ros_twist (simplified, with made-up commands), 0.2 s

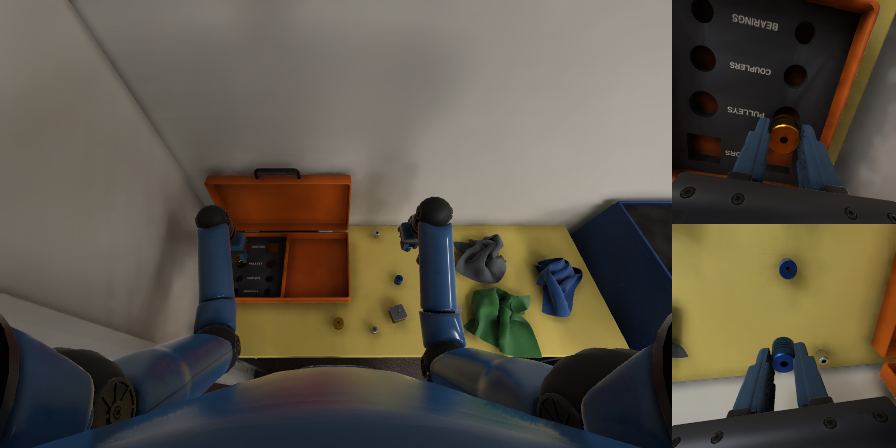R 504 -221 142, 17 2 -99, -9 100 0, 23. L 495 317 68, 0 0 -100, -1 100 0, 31. Base. Head 0 57. Camera 100 0 887, 54 0 -84, 0 -100 0

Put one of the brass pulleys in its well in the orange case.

right_twist: {linear: {x: 0.000, y: 0.000, z: 0.000}, angular: {x: 0.00, y: 0.00, z: 0.00}}
right_gripper: {position: 0.018}
left_twist: {linear: {x: 0.002, y: 0.000, z: -0.002}, angular: {x: 0.00, y: 0.00, z: 0.00}}
left_gripper: {position: 0.025}
cmd_vel: {linear: {x: 0.000, y: 0.000}, angular: {z: 0.00}}
head: {pan: 0.00, tilt: 0.00}
